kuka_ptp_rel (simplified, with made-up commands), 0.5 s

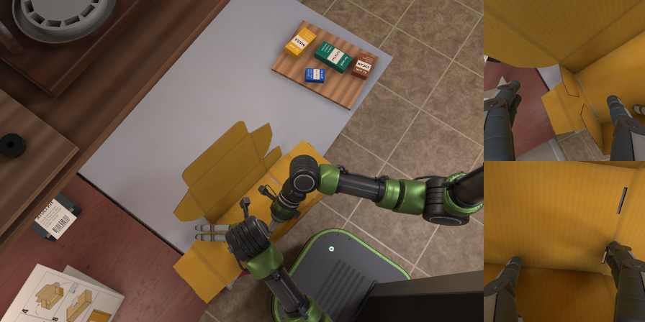R joints -24 -9 104 37 -80 110, 375 -18 771, 0 0 -100, 4 -100 0, 126, tips 0 -75 145, 12 74 147, -12 72 147. L joints -16 -7 120 16 -107 58, 466 124 882, 53 16 -84, -60 -62 -50, 126, tips 0 75 145, 12 -73 147, -12 -74 147. Torso joints 636. Base. Camera 330 244 1994, 18 -26 -95, -81 -59 0

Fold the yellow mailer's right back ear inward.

R: PTP_REL {A1 -0.83, A2 -2.07, A3 1.89, A4 0.04, A5 -0.13, A6 -0.65}
L: PTP_REL {A1 -3.80, A2 7.60, A3 -7.25, A4 0.81, A5 -4.33, A6 28.77}
